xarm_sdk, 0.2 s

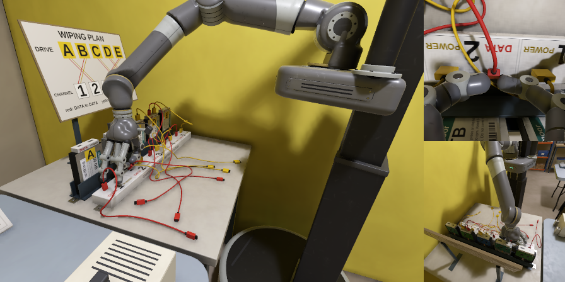R 554 378 58, -10 2 -99, -33 94 5, 7, tips 0 -17 158, 30 94 176, 0 13 160, -30 95 176. Base. Camera -53 755 454, 52 -76 -39, -80 -59 8
arm.set_servo_cartesian([554.4, 378.3, 57.6, 176.9, -5.2, -160.2])
arm.set_gripper_position(40)
arm.move_thumb(0.0, -17.0, 158.3)
arm.move_index(30.3, 94.1, 175.9)
arm.move_middle(0.0, 13.4, 160.3)
arm.move_ring(-30.3, 94.5, 176.1)
base.move(0.0, 0.0, 0.0)

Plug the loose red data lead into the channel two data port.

arm.set_servo_cartesian([552.8, 377.0, 61.4, 176.6, -5.2, -160.2])
arm.set_gripper_position(0)
arm.move_thumb(0.0, -4.3, 150.9)
arm.move_index(30.3, 94.2, 175.8)
arm.move_middle(0.0, -5.8, 148.3)
arm.move_ring(-30.3, 94.9, 175.9)
